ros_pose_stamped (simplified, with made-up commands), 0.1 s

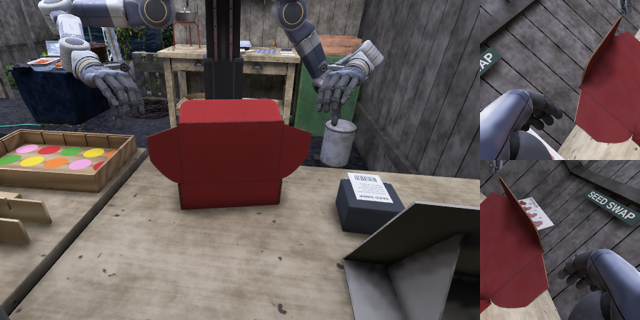R 486 -235 224, 51 30 -81, 52 64 57, 78, tips 15 0 124, 21 93 125, 4 93 125, -13 94 122, -28 95 107. L 484 228 223, 51 -30 -80, -52 63 -57, 78, tips 15 -1 124, 21 -93 126, 4 -93 125, -12 -93 121, -28 -95 107. Base. Camera 1084 -46 445, -87 9 -49, 9 100 2
right_pose: {position: {x: 0.4855, y: -0.2350, z: 0.2242}, orientation: {x: 0.346, y: 0.885, z: 0.246, w: 0.190}}
right_gripper: {position: 0.0778}
right_thumb: {thumb_x: 0.0146, thumb_y: 0.0002, thumb_z: 0.1243}
right_index: {index_x: 0.0212, index_y: 0.0930, index_z: 0.1251}
right_middle: {middle_x: 0.0038, middle_y: 0.0929, middle_z: 0.1248}
right_ring: {ring_x: -0.0128, ring_y: 0.0942, ring_z: 0.1220}
right_little: {little_x: -0.0278, little_y: 0.0946, little_z: 0.1072}
left_pose: {position: {x: 0.4842, y: 0.2277, z: 0.2232}, orientation: {x: -0.350, y: 0.882, z: -0.249, w: 0.191}}
left_gripper: {position: 0.0779}
left_thumb: {thumb_x: 0.0152, thumb_y: -0.0005, thumb_z: 0.1245}
left_index: {index_x: 0.0212, index_y: -0.0934, index_z: 0.1255}
left_middle: {middle_x: 0.0037, middle_y: -0.0933, middle_z: 0.1252}
left_ring: {ring_x: -0.0124, ring_y: -0.0934, ring_z: 0.1214}
left_little: {little_x: -0.0280, little_y: -0.0953, little_z: 0.1069}
base: {forward: 0.0000, left: 0.0000, turn_left: 0.000}

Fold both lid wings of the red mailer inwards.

right_pose: {position: {x: 0.5136, y: -0.2277, z: 0.2279}, orientation: {x: 0.393, y: 0.847, z: 0.281, w: 0.222}}
right_gripper: {position: 0.0782}
right_thumb: {thumb_x: 0.0147, thumb_y: -0.0002, thumb_z: 0.1243}
right_index: {index_x: 0.0211, index_y: 0.0932, index_z: 0.1251}
right_middle: {middle_x: 0.0038, middle_y: 0.0931, middle_z: 0.1248}
right_ring: {ring_x: -0.0128, ring_y: 0.0944, ring_z: 0.1220}
right_little: {little_x: -0.0278, little_y: 0.0948, little_z: 0.1073}
left_pose: {position: {x: 0.5106, y: 0.2164, z: 0.2271}, orientation: {x: -0.397, y: 0.844, z: -0.282, w: 0.225}}
left_gripper: {position: 0.0785}
left_thumb: {thumb_x: 0.0153, thumb_y: -0.0007, thumb_z: 0.1244}
left_index: {index_x: 0.0212, index_y: -0.0937, index_z: 0.1255}
left_middle: {middle_x: 0.0038, middle_y: -0.0935, middle_z: 0.1252}
left_ring: {ring_x: -0.0124, ring_y: -0.0936, ring_z: 0.1214}
left_little: {little_x: -0.0279, little_y: -0.0953, little_z: 0.1069}
